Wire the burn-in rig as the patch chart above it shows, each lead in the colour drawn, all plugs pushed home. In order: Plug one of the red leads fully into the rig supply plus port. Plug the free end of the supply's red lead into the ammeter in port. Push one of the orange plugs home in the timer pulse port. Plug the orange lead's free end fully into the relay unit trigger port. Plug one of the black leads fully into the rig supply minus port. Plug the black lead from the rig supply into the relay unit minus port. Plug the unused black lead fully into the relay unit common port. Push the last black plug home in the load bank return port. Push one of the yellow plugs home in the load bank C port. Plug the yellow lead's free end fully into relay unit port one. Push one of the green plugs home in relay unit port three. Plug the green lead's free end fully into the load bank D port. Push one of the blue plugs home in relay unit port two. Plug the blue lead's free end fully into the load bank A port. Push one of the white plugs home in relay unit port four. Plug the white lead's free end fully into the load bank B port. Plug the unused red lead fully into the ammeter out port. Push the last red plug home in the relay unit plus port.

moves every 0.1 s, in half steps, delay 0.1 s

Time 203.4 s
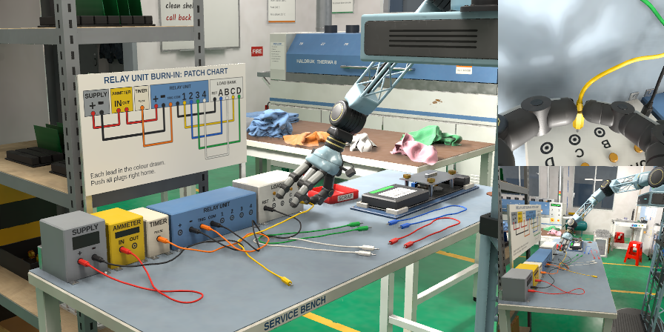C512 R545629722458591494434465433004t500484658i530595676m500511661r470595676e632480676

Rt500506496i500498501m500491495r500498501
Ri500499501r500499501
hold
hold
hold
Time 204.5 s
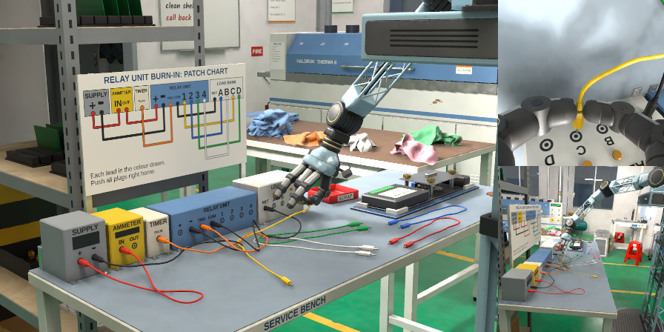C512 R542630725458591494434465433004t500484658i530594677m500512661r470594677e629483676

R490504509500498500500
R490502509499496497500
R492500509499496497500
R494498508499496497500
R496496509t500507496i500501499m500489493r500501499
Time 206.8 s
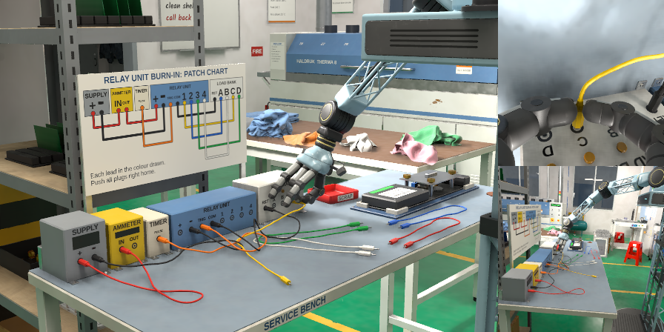C512 R539630728460591492436466431004t500484658i530594676m500512661r470594676e625485676

R502500501501488507500t500498500m500501500
R503498499501488507500t500498500m500502500
R501500498499492506500t500496500i500502499m500504500r500502499
Rt500495500i500513494m500507500r500513494
Rt500497500i500520489m500505499r500520489
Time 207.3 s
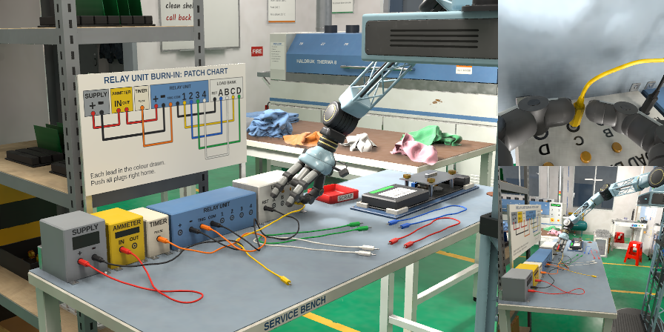C512 R539630728456589489444463426011t500481658i530595676m500515661r470595675e629490675

Rr500521487
Ri500515490r500517488
R501502498500498500500i500511492
R499504497502496501500i500509493r500507495
R498506495501494503500i500506495
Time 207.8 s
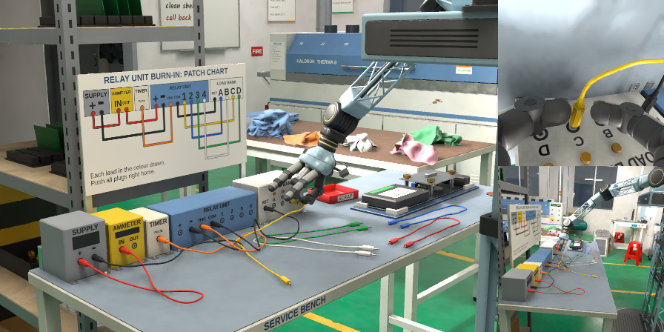C512 R539630728456589489444463426017t500479658i530620661m500519660r470622659e629490675

R498510495500494504500
R498510495
R499506497
hold
Rt500502500m500498500
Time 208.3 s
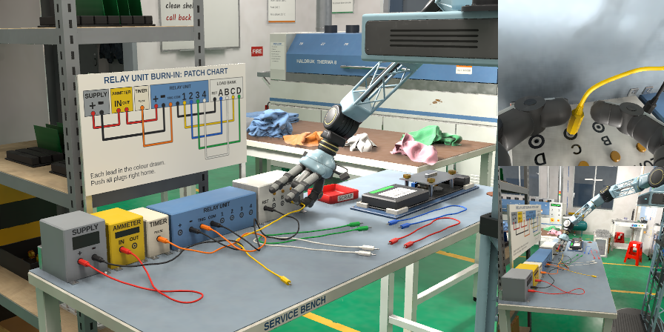C512 R539632727454588488447462424017t500479658i530625657m500519660r470624657e630493674

Rt500505500m500495500
hold
Rt500505500m500495500
Rt500499500m500495500
Rm500495500
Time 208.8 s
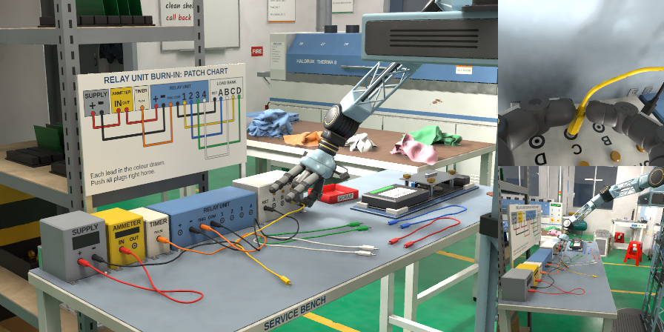C512 R539632727454588488447462424007t500483658i530625657m500514660r470624657e630493674

Rt500500499m500499499
Rt500507496i500497503m500492495r500498502
R500500500t500511494i500493506m500487491r500493506
Rt500509496i500493506m500489494r500492507
Ri500492506m500489494r500492507
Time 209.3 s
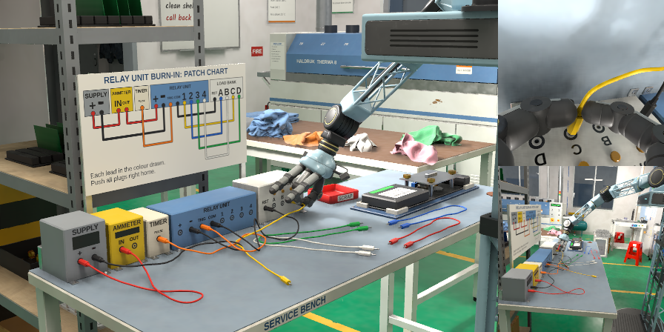C512 R539632727454588488447462424003t500484657i530620661m500511659r470620661e630493674

Rt500509495i500492506m500486492r500492506
Rt500511494i500492506m500483490r500492506
Rt500513493i500492505m500481488r500493505
R499500502t500514492i500492505m500479486
R498500504t500516490i500493504m500476484r500498501
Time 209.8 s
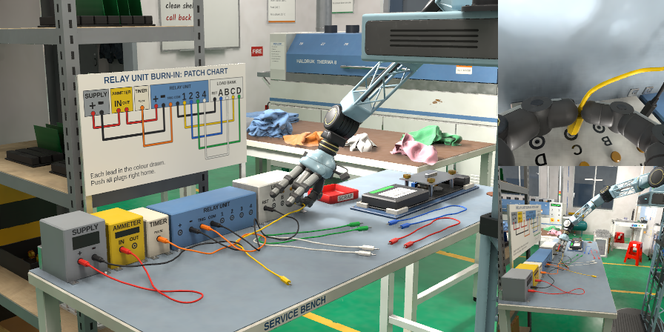C512 R539632727454588488447462424002t500485657i530608670m500510659r470609670e630494674

R497498507t500516490i500492504m500475483
R495498511r500499500
R493496512t500516490i500494503r500496502
R491496516i500494503r500495503
R490496518r500494503
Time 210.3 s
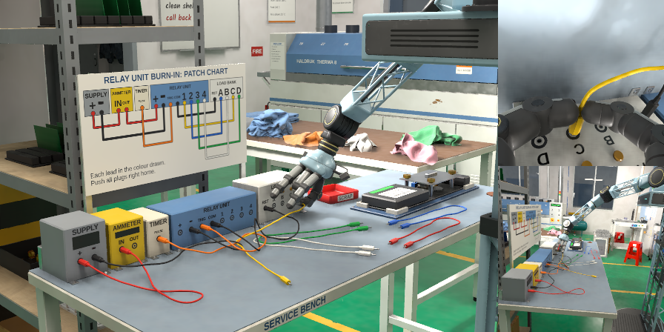C512 R539632728454588487447462424002t500486657i530598675m500511659r470605672e629494674

hold
hold
Rt500516490r500496502
hold
hold
R495496507i500500499m500475483
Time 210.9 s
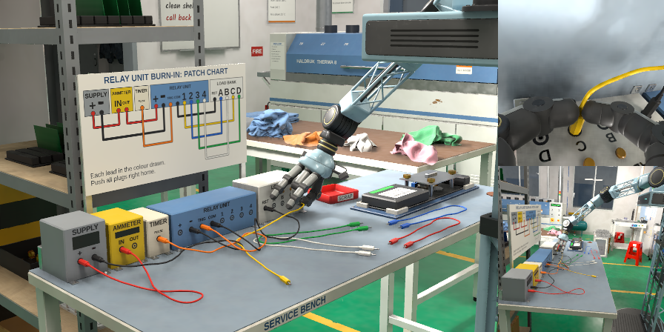C512 R538632729454588488447462424001t500486657i530595676m500511659r470597675e628495674

R498496505t500509493i500509495m500484489r500507496
R498496504t500498498i500517491m500499497r500520488
R501498503t500491500i500523486m500510500r500521487
R502498501t500490501i500519487m500512501r500516489
R504498500t500491502i500514489m500512502r500510492
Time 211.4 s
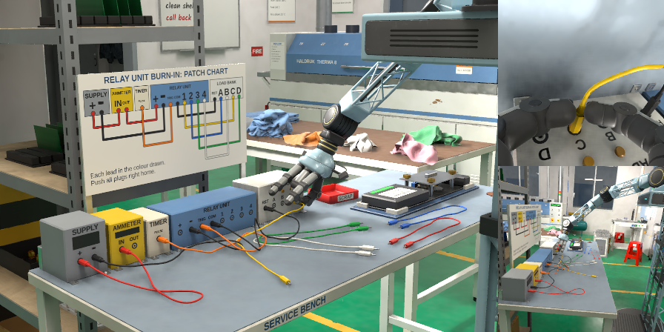C512 R538632729454588488447462424011t500481657i530614666m500515659r470616664e629494674

R508490497t500496501m500504501
R514480493500502500500t500499500r500505496
R527462475500514500500
R536448453500526500500m500499500
R533450434501540498500r500502498
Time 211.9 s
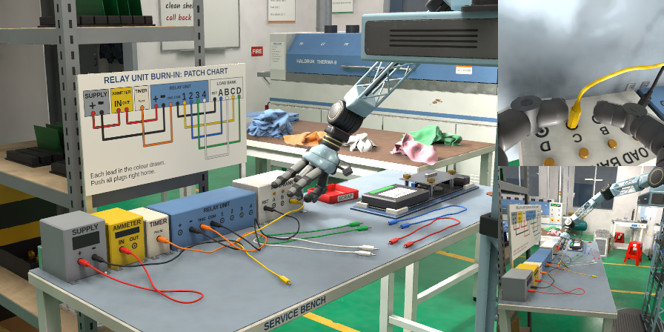C512 R542627726454588491443462427023t500476658i530624657m500522660r470623659e633489675

R523464423501550498500
R510478417501556498500
R503484418501558498500
R498488420502558496500r500503497
R493492427501558494500
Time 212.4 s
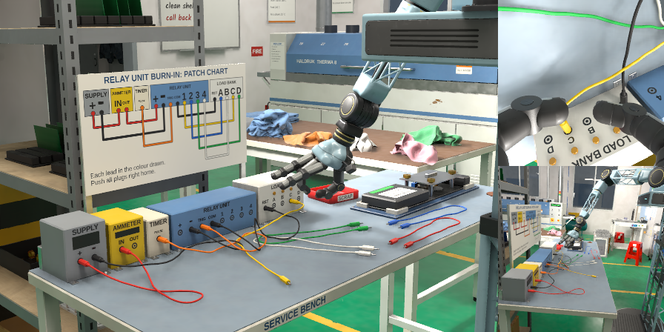C512 R547619707455588514416464460022t500476658i530624657m500522660r470623659e629458676

R488494433501558494500e352442489
R483496434501560494500e359460484
R484498432501564492500e353472477
R479500429500566491500e353480470
R476500430498568490500e357488463
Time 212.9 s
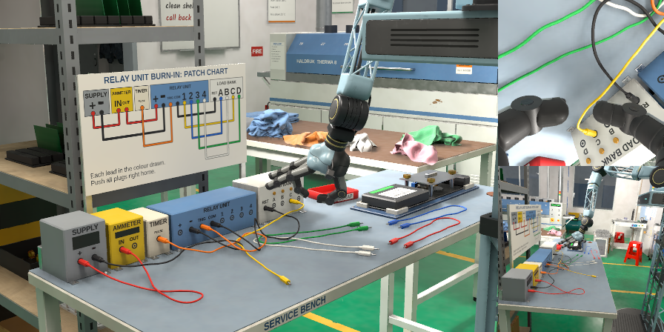C512 R545618690472590534406467510022t500476658i530624657m500522660r470622659e596445673

R476502430498568490500e365494460
R476500430498568490500e374498458
R474502430497570492500
R471504431494570493500
R471504431494570493500e417506461
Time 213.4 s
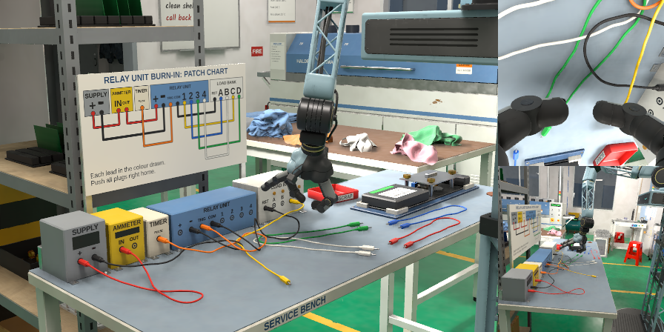C512 R541617674500592540428473563022t500476658i530624657m500522660r470622659e567443665

R471502431493570495500e434508467
R470504428493572495500e451512476
R470502430491572496500e469518486
R469504427490572498500e487524499
R469502427491572500500
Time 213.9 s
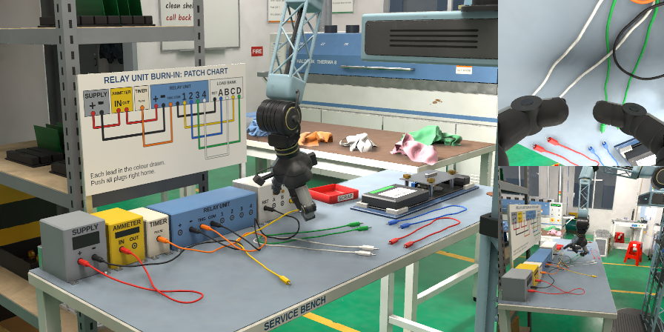C512 R536617656526593527478478595022t500476658i530624657m500522660r470622659e553445658

R469502425491572500500
R468504423491572500500
R467504422490574502500
R466504419491574505500
R465506415493574506500
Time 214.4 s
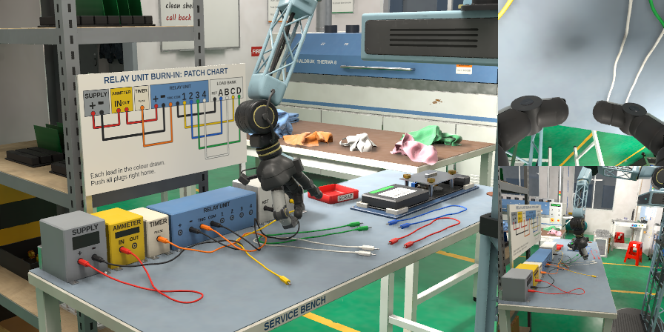C512 R530618637535594502540483590022t500476658i530624657m500522660r470622659e553450660

R463510405494572504500
R462516398494572504500
R461530395496564505500
R465540401498552504500
R471540426498532504500
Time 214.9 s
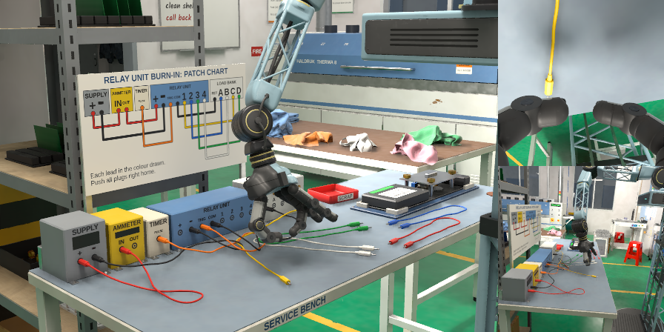C512 R523622612527594481584486552022t500476658i530624657m500522660r470622659e552456660

R484532458
R493518486
hold
hold
hold
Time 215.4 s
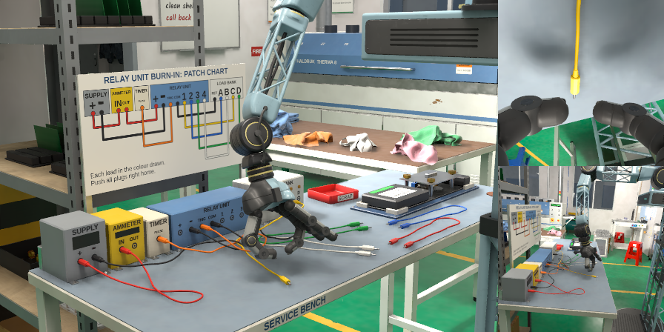C512 R520627604524594478589487544022t500476658i530624657m500522660r470622659e547462657

hold
R500514500
R502530501500502500500t500502500m500498500r500502498
R502544501t500501499m500498499
R504548502500504500500t500505498i500496503m500492497r500500499e491540496
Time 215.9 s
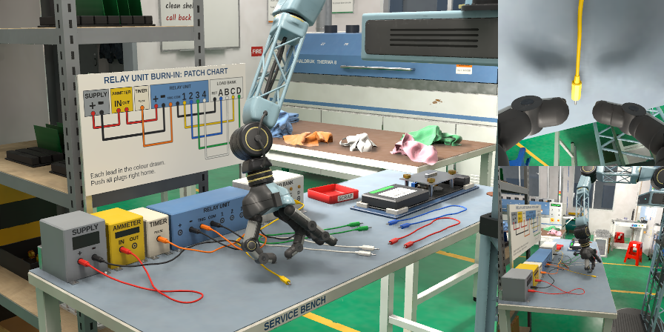C512 R520631604524594478589488544021t500477658i530624657m500521660r470622660e547465657

R502546501t500502500i500501500m500498500r500503497e490536493
R501536498t500503499i500499501m500495498r500502498
R500524500t500499501i500502498m500502501r500505495
R502514501t500500501i500501499m500502501r500503497
R502508501r500503497
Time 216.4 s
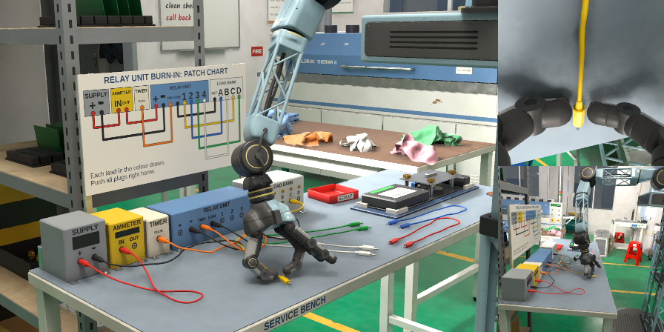C512 R520640604524594477590488542014t500479657i530623658m500517659r470619662e545474656

Rr500503497
R500502500r500507494
hold
Rr500508493
Rt500499501r500503497
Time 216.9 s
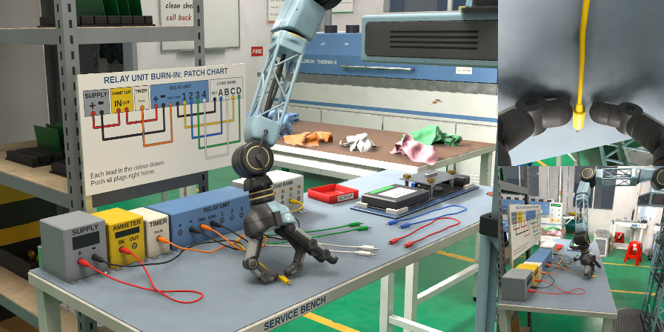C512 R520641604524594477590488543015t500480657i530625657m500518660r470623658e545474656

R502502501
Rt500503501m500497501
Rt500504501m500496501
Rt500504501m500495500
Rt500504501m500494500
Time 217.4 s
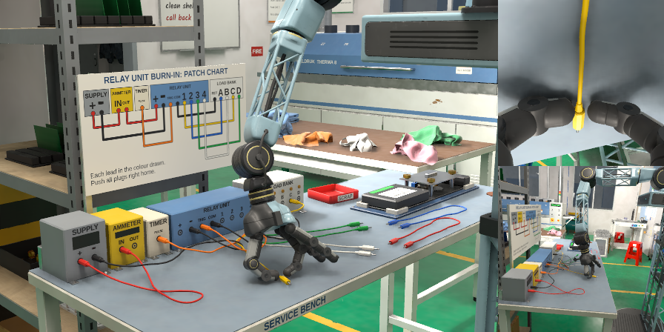C512 R520641604523595477590488543010t500483657i530625657m500516661r470625657e545474656

Rm500495500
Rt500503501m500495500
Rt500501499i500499501m500495497r500499501
Rt500505496i500495505m500489492r500493506
Rt500509494i500493506m500482488
Rt500510493i500493506m500481487r500492506
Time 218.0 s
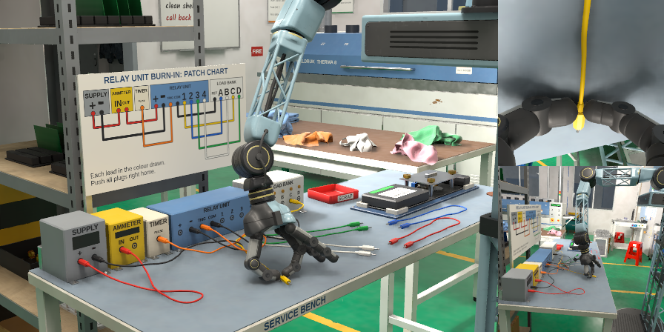C512 R520641604524594477590488542004t500484658i530624658m500512661r470623658e545474656

Rt500512494i500492506m500480488r500492506
Ri500492506r500492506
R500496500i500492506r500492505
R503488499t500511493i500492505r500492505
R501478498502500496500i500492505r500492505
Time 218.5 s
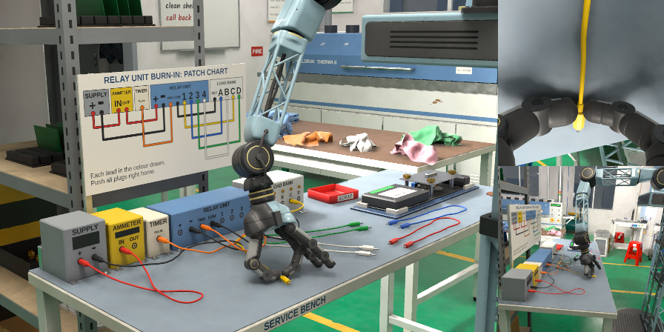C512 R520641605524594477590488542004t500484658i530612667m500512661r470611668e545474656

R501468498504500491500t500509494i500493504m500486491r500492505
R498464499506500487500t500506496i500492504m500491494r500492505
R499464502506500485500m500490494r500493503
R500472500505500489500i500495502m500491495r500496502
R500482500i500495502m500490494r500498501
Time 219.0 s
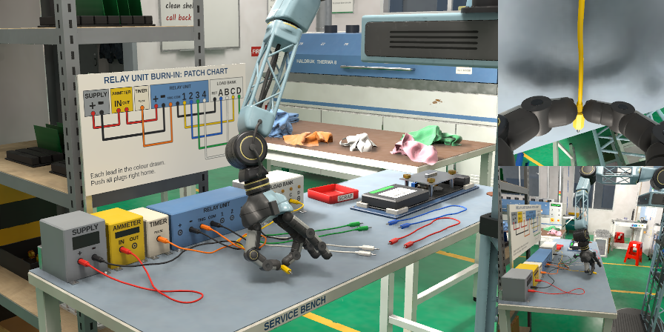C512 R521633604530593480589480542004t500484658i530600674m500512661r470598675e542468654

R501492498m500491495r500497501
Rr500498501
Rr500498500
R500500500
hold
R499496502
R498482505500496500500
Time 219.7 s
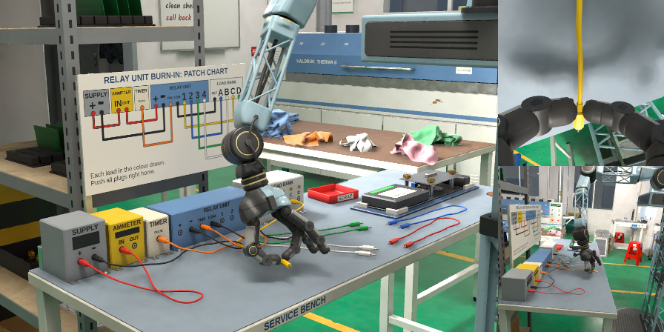C512 R521631604532593481588477541004t500484658i530595676m500512661r470594676e541466654

R496466514500488500500
R492452529500466500500
R487450545500442500500
R483460554501430498500m500490494e477460479
R482476556503426499500t500508495m500488493
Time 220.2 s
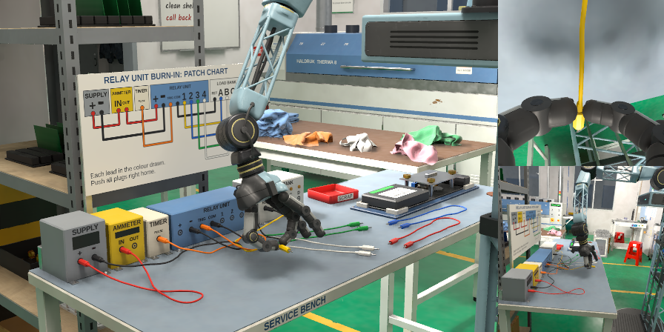C512 R519622610535593489577478560004t500484658i530595676m500512661r470594676e541459653

R483486554503426497500t500509494m500486492
R486492553504426500500t500510494m500485491
R485494550504426500500t500511493m500483490
R485496548504426500500t500512492m500481488
R486498546506426501500
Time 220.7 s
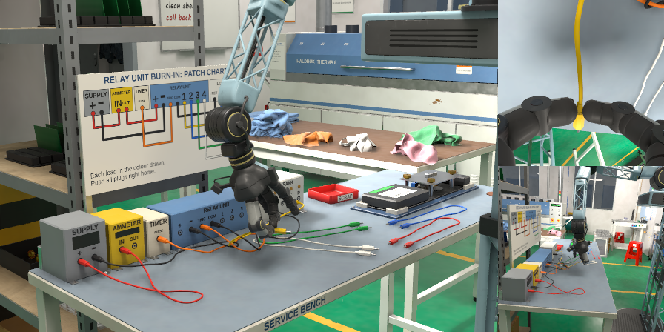C512 R515618624535593514526476594004t500484658i530595676m500512661r470594676e535453647

R486498546505426502500
R488498543505426504500
R488498543503426503500
R490500543503426503500
R490500543503426503500
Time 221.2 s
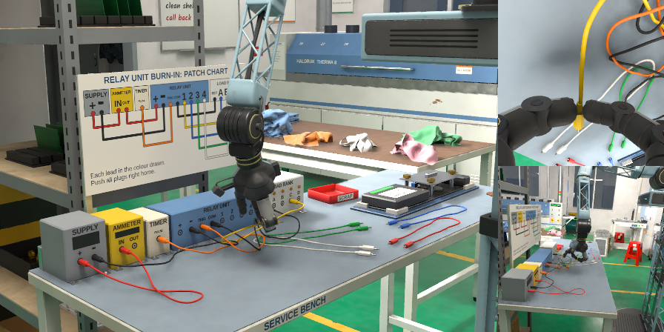C512 R511618636518592535464473589004t500484658i530595676m500512661r470594676e530447641

R490502544503428503500e515490511
R488500543502428505500e527492523
R489500545502426505500e541496536
R489500545501426507500
R491504546499426506500
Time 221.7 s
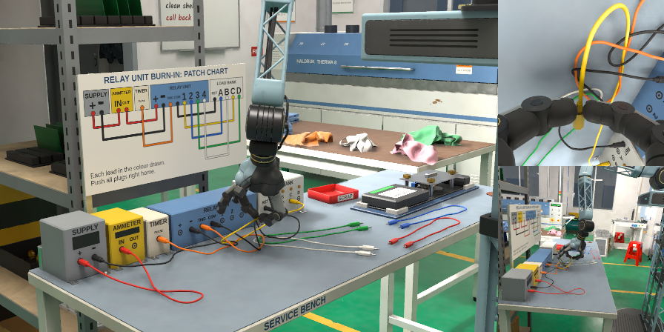C512 R507618647491591539418471549004t500484658i530595676m500512661r470594676e534443644

R490504548499426506500
R487504549498426504500
R487506549498428505500e589512561
R486512553498428505500e602522567
R488518556496426505500e612536569
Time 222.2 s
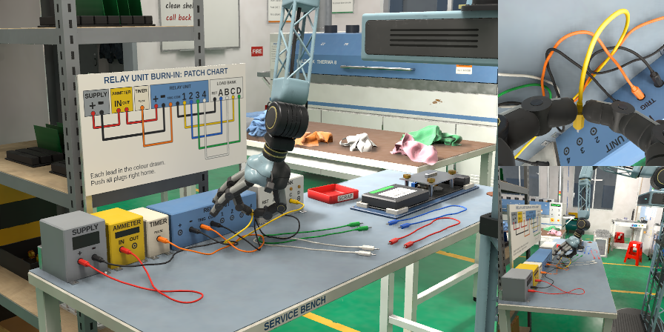C512 R502619658467591525406468490004t500484658i530595676m500512661r470594676e549444655

R483530554497426503500e611560566
R480542550497430503500
R474544543497446503500
R476538540499464502500
R481524524499484502500t500513492m500480487
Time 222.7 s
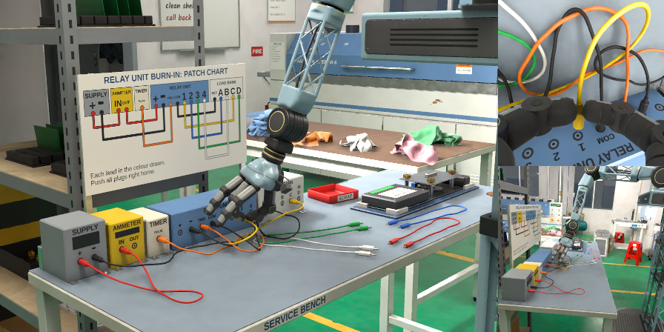C512 R497627670458591499428466439004t500484658i530595676m500512661r470594676e572458669

R488514512
Rt500511493i500499501m500482489
Rt500508495i500498501m500487493r500499501
R500500500t500507496m500489494
Ri500499500
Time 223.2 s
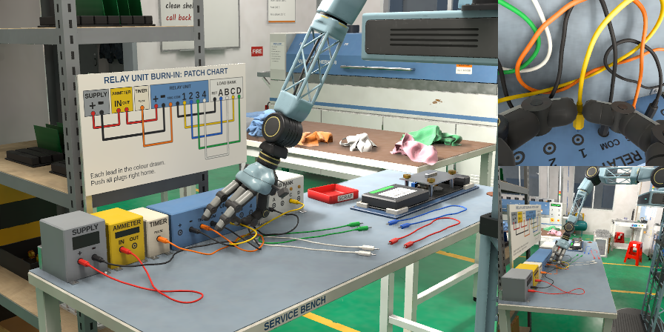C512 R495630674458591496433466434004t500484659i530594677m500511661r470594676e575465671

Rr500501500
Ri500501499
hold
R497498503
R492498508
R488496512
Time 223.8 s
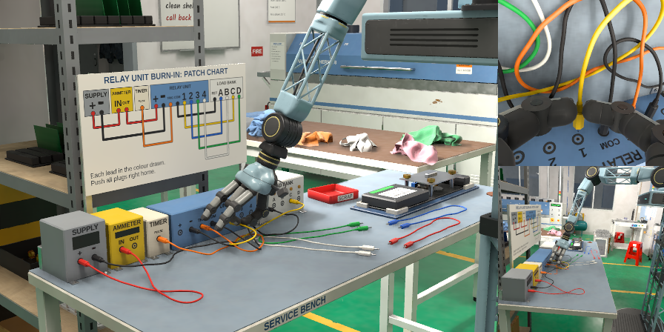C512 R494630674458590496433466435004t500484659i530594676m500511661r470595676e575465671

R488498512
R488500512
R490504509
R490504509
R490502507
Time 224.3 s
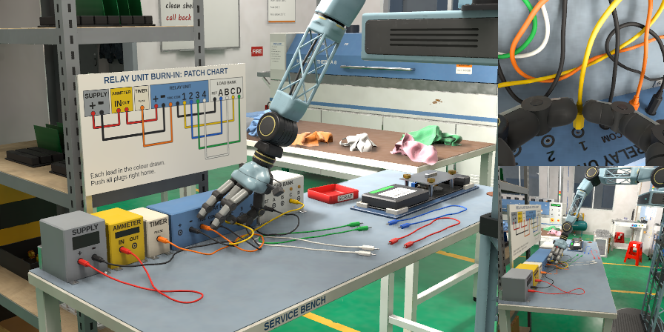C512 R491630677458591496433466435004t500484659i530594676m500511661r470595676e575466671

R492498508
R492498509
R492498509
Rt500508495m500487492
Rt500510494m500485491
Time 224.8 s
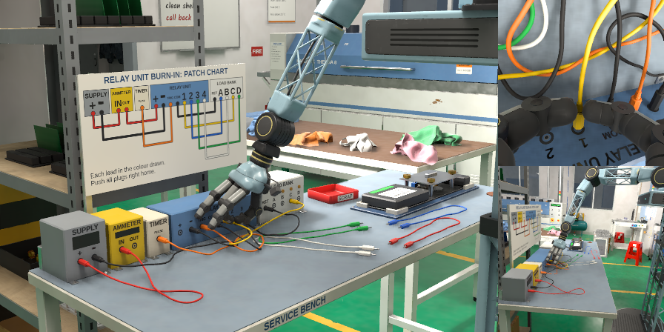C512 R490630678458591496433466434004t500484659i530594676m500512661r470595676e574467671

Rt500511494m500483490
Rt500512493m500481489
Ri500501500m500481488
R499498502t500508494i500508496m500487491r500505497
R500498500t500501497i500520489m500498496r500511494
R500498500499496502500t500496500i500523486m500506499r500522487
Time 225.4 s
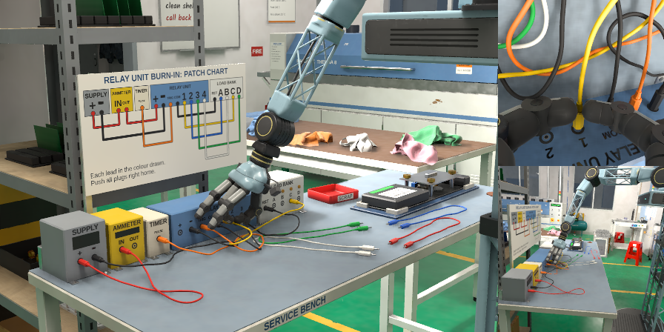C512 R490630678458590496433466434004t500484659i530596675m500511661r470595676e574467671

R500500500500488504500t500495500i500520487m500508500
R504500502500484504500t500495500i500513490m500508501r500517488
R502500501500482504500t500497500m500504501r500512490
R501500498500488504500t500499500m500501500r500508494
Ri500504496
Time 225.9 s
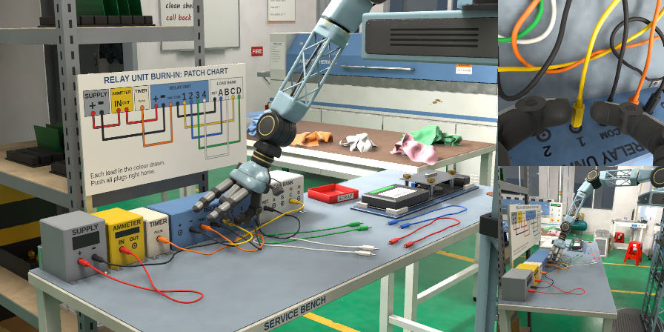C512 R490630678456589492441464428017t500479658i530622659m500519660r470621660e581471673

hold
hold
R500500500
R500500500500498500500
R498502499499496502500
